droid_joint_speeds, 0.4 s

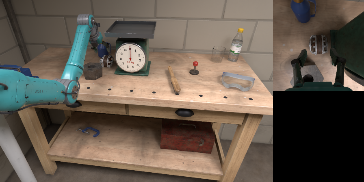R joints -44 48 79 -6 -97 -6, 910 544 123, 44 27 -86, 70 -70 14, 70. Camera 402 -498 572, 49 67 -55, 80 -60 -1

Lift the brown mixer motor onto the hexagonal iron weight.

[0.03, 0.02, -0.30, 0.03, 0.28, -0.01, 0.27]
